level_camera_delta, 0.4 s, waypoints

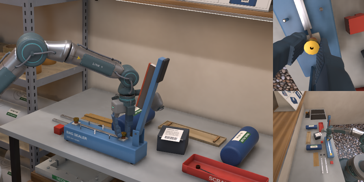R -10 760 1567, 1 100 0, 90 0 43, 22. Base. Camera 854, 1 34 94, 100 -4 0

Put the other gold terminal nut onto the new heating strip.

R500500500500501500510 B500500500
